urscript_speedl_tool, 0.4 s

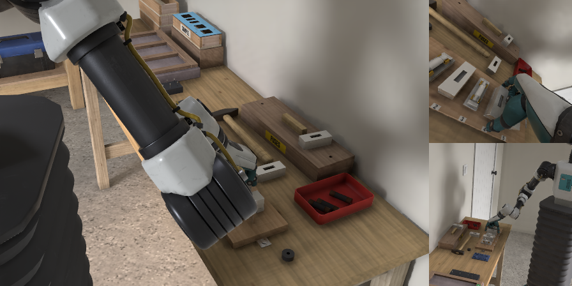R 48 658 825, -2 100 -2, 91 3 41, 62, tips 15 -6 124, 15 99 125, 6 43 72, -10 41 61, -22 40 56. Base. Camera 1504, 1 55 83, 100 -1 0

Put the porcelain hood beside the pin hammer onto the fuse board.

speedl(in_tool([0.012, 0.026, -0.080, 0.00, 0.00, -0.02]), a=5)
rq_move(91)
set_thumb([0.000, 0.000, 0.000])
set_index([0.000, 0.000, 0.000])
set_middle([0.000, -0.002, 0.004])
set_ring([0.000, -0.001, 0.009])
set_little([0.001, -0.001, 0.003])
set_base([0.000, 0.000, 0.000])
